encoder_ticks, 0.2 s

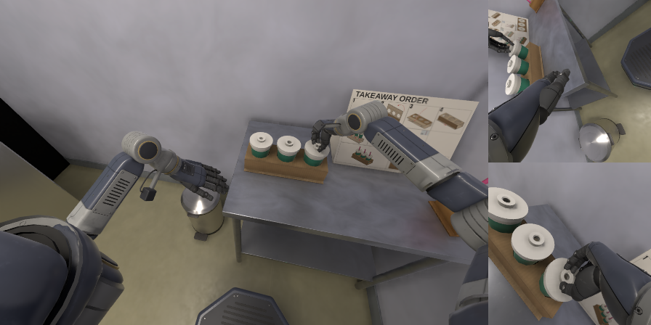R joints 31 76 -81 65 65 -55 14, 661 -138 145, 1 0 -100, 93 37 1, 24, tips 15 25 124, 21 63 126, 4 64 126, -12 57 122, -28 59 110. L joints 76 47 -77 109 67 -90 -56, 403 252 102, 11 22 -97, -25 95 18, 29, tips 56 -104 74, 27 -143 97, 5 -153 101, -18 -145 97, -40 -123 85. Torso joints 591. Base. Camera 105 18 648, 63 14 -77, 21 -98 0
2399,2908,1128,2792,2782,1420,2209,24,15,25,124,21,63,126,4,64,126,-12,57,122,-28,59,110,2913,2577,1170,3287,2807,1025,1411,29,56,-104,74,27,-143,97,5,-153,101,-18,-145,97,-40,-123,85,591,0,0,2048

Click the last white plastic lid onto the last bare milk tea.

2391,2894,1121,2773,2780,1430,2200,9,16,44,119,20,53,123,4,57,124,-12,57,122,-28,59,110,2903,2581,1173,3279,2809,1027,1412,29,56,-104,74,27,-143,98,5,-153,102,-17,-145,97,-40,-123,85,590,0,0,2048
